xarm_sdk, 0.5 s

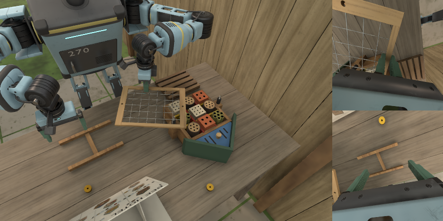R 516 -183 1000, 0 0 -100, 0 -100 0, 110. L 406 162 981, 0 -1 -100, -89 46 0, 13. Base. Camera 1045 -68 1651, -56 29 -77, 43 90 2
right.set_servo_cartesian([516.1, -183.3, 999.5, -180.0, 0.2, 0.0])
right.set_gripper_position(850)
left.set_servo_cartesian([406.5, 162.3, 981.2, -179.7, -0.2, -117.3])
left.set_gripper_position(104)
base.move(0.0, 0.0, 0.0)

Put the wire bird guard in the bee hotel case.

right.set_servo_cartesian([516.3, -183.3, 999.7, -180.0, 0.2, 0.0])
left.set_servo_cartesian([449.0, 260.7, 982.8, -179.8, -0.1, -95.9])
left.set_gripper_position(1)
base.move(0.1, 0.0, 0.0)
